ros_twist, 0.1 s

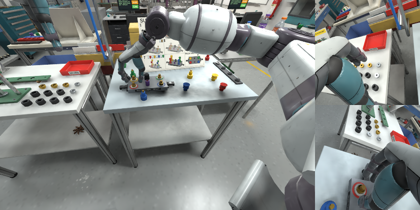R 690 -260 75, 0 0 -100, 77 63 0, 43, tips 21 26 153, 34 89 155, 9 89 155. L 769 -45 265, 0 0 -100, -100 0 0, 119, tips 22 14 152, 30 -130 154, 6 -130 154. Base. Camera 241 -50 377, 55 -44 -71, -62 -78 0

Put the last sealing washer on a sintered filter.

right_twist: {linear: {x: -0.053, y: -0.194, z: 0.045}, angular: {x: 0.00, y: 0.00, z: -0.30}}
right_gripper: {position: 0.043}
right_thumb: {thumb_x: 0.000, thumb_y: 0.000, thumb_z: 0.000}
right_index: {index_x: 0.000, index_y: 0.000, index_z: 0.000}
right_middle: {middle_x: 0.000, middle_y: 0.000, middle_z: 0.000}
left_twist: {linear: {x: 0.000, y: 0.000, z: 0.000}, angular: {x: 0.00, y: 0.00, z: 0.00}}
left_gripper: {position: 0.119}
left_thumb: {thumb_x: 0.000, thumb_y: 0.000, thumb_z: 0.000}
left_index: {index_x: 0.000, index_y: 0.000, index_z: 0.000}
left_middle: {middle_x: 0.000, middle_y: 0.000, middle_z: 0.000}
cmd_vel: {linear: {x: 0.000, y: 0.000}, angular: {z: 0.00}}
